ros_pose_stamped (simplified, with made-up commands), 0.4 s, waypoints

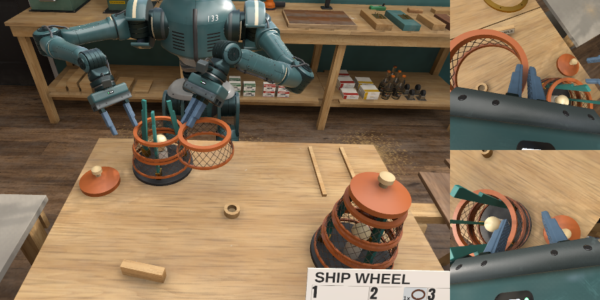R 497 -192 202, 40 40 -83, 71 -71 0, 58. L 580 14 284, 54 -47 -70, -66 -75 0, 10. Base. Camera 1286 109 766, -77 1 -63, -1 100 2
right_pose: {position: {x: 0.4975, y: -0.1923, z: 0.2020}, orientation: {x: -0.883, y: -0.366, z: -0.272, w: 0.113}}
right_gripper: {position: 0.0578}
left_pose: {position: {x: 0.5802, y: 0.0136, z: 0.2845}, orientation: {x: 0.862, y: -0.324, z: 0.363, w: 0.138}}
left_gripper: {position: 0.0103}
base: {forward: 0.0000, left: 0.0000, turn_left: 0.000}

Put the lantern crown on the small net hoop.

right_pose: {position: {x: 0.5087, y: -0.2724, z: 0.1673}, orientation: {x: -0.955, y: -0.115, z: -0.272, w: 0.034}}
left_pose: {position: {x: 0.4980, y: -0.0424, z: 0.3388}, orientation: {x: 0.833, y: -0.395, z: 0.350, w: 0.167}}
left_gripper: {position: 0.0000}
